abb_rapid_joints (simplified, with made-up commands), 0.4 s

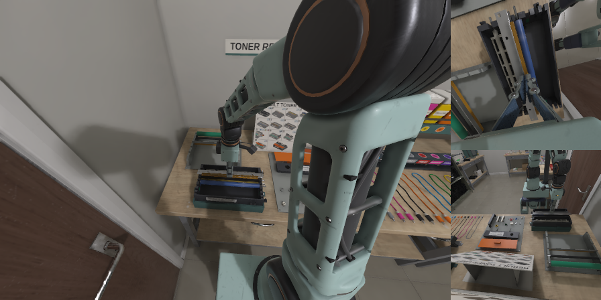R joints -21 15 3 120 -1 46 -66, 395 155 1034, -1 -1 -100, -100 0 1, 1. Torso joints 423. Base. Camera 2 142 1562, 71 6 -70, 8 -100 0
MoveAbsJ [-20.8,15.1,2.6,119.8,-1.4,45.6,-65.7], v10, fine, tool0;
g_MoveTo 1.4;
Set_torso [423.0];
Set_base [0.0,0.0,0.0];

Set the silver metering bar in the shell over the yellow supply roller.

MoveAbsJ [-20.6,15.9,2.7,120.4,-1.4,43.9,-65.7], v30, fine, tool0;
g_MoveTo 0.1;
Set_base [-0.1,0.0,0.0];
